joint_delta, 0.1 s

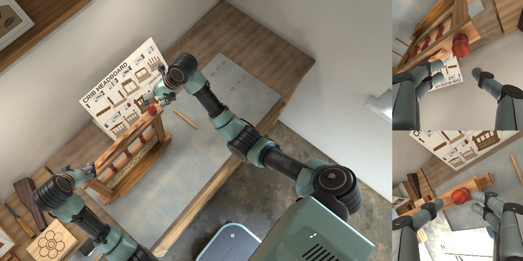R joints 50 3 77 23 -106 125, 689 -184 404, 32 33 -89, -37 -82 -44, 44, tips 0 -31 145, 12 29 146, -12 30 146. L joints 51 -1 77 18 -104 -121, 699 156 414, 37 -31 -88, 64 77 0, 44, tips 0 31 146, 12 -30 147, -12 -30 147. Torso joints 922. Base. Camera 249 99 1415, 24 -27 -93, -76 -66 0

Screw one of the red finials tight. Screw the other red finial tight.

R378524680544554495501t500500500i500501500m500500500 L393547676571518509499t500499500i500500500m500500500 B500500500
